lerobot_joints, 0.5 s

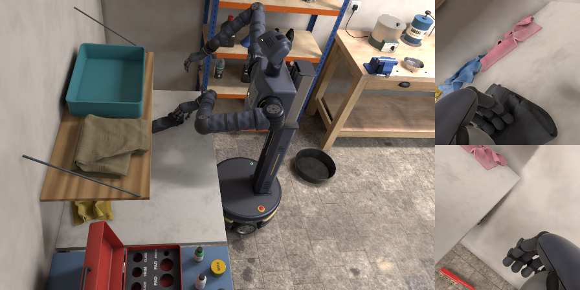R joints 14 121 -48 127 52 -10 55, 394 -441 895, 9 1 -100, 99 10 9, 55, tips 15 12 124, 21 82 125, 4 82 125, -13 82 122, -27 84 109. L joints 77 0 -105 103 26 -100 113, 475 -85 823, 26 3 -97, -96 -11 -26, 47, tips 14 -16 125, 21 -78 126, 4 -78 125, -12 -79 122, -27 -81 109. Torso joints 630. Base. Camera 598 1382 2204, -17 -66 -73, -99 10 13
{"right_j1.pos": 13.9, "right_j2.pos": 120.5, "right_j3.pos": -48.0, "right_j4.pos": 126.9, "right_j5.pos": 52.1, "right_j6.pos": -9.9, "right_j7.pos": 54.7, "right_grip.pos": 57, "right_thumb_x.pos": 15.1, "right_thumb_y.pos": 11.7, "right_thumb_z.pos": 124.5, "right_index_x.pos": 20.7, "right_index_y.pos": 81.7, "right_index_z.pos": 125.3, "right_middle_x.pos": 3.9, "right_middle_y.pos": 81.7, "right_middle_z.pos": 125.4, "right_ring_x.pos": -12.5, "right_ring_y.pos": 82.1, "right_ring_z.pos": 121.6, "right_little_x.pos": -27.4, "right_little_y.pos": 84.4, "right_little_z.pos": 109.3, "left_j1.pos": 77.1, "left_j2.pos": 0.5, "left_j3.pos": -105.1, "left_j4.pos": 103.4, "left_j5.pos": 26.1, "left_j6.pos": -100.2, "left_j7.pos": 113.4, "left_grip.pos": 49, "left_thumb_x.pos": 14.4, "left_thumb_y.pos": -16.3, "left_thumb_z.pos": 124.5, "left_index_x.pos": 20.9, "left_index_y.pos": -78.3, "left_index_z.pos": 125.5, "left_middle_x.pos": 3.8, "left_middle_y.pos": -78.3, "left_middle_z.pos": 125.1, "left_ring_x.pos": -12.3, "left_ring_y.pos": -78.7, "left_ring_z.pos": 121.9, "left_little_x.pos": -27.5, "left_little_y.pos": -80.9, "left_little_z.pos": 109.3, "t1.pos": 629.6, "forward.pos": 0.0, "left.pos": 0.0, "turn_left.pos": 0.0}

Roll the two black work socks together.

{"right_j1.pos": 13.6, "right_j2.pos": 120.6, "right_j3.pos": -47.7, "right_j4.pos": 126.8, "right_j5.pos": 52.3, "right_j6.pos": -9.9, "right_j7.pos": 54.7, "right_grip.pos": 57, "right_thumb_x.pos": 15.1, "right_thumb_y.pos": 11.9, "right_thumb_z.pos": 124.5, "right_index_x.pos": 20.8, "right_index_y.pos": 81.9, "right_index_z.pos": 125.6, "right_middle_x.pos": 3.9, "right_middle_y.pos": 82.5, "right_middle_z.pos": 125.5, "right_ring_x.pos": -12.7, "right_ring_y.pos": 81.7, "right_ring_z.pos": 121.6, "right_little_x.pos": -27.2, "right_little_y.pos": 83.8, "right_little_z.pos": 109.2, "left_j1.pos": 77.0, "left_j2.pos": 0.6, "left_j3.pos": -105.4, "left_j4.pos": 102.8, "left_j5.pos": 25.9, "left_j6.pos": -99.8, "left_j7.pos": 113.3, "left_grip.pos": 25, "left_thumb_x.pos": 14.6, "left_thumb_y.pos": -28.2, "left_thumb_z.pos": 124.6, "left_index_x.pos": 21.0, "left_index_y.pos": -67.2, "left_index_z.pos": 125.6, "left_middle_x.pos": 4.5, "left_middle_y.pos": -64.8, "left_middle_z.pos": 125.8, "left_ring_x.pos": -12.3, "left_ring_y.pos": -66.7, "left_ring_z.pos": 121.9, "left_little_x.pos": -27.5, "left_little_y.pos": -69.9, "left_little_z.pos": 109.3, "t1.pos": 629.2, "forward.pos": 0.0, "left.pos": 0.0, "turn_left.pos": 0.0}
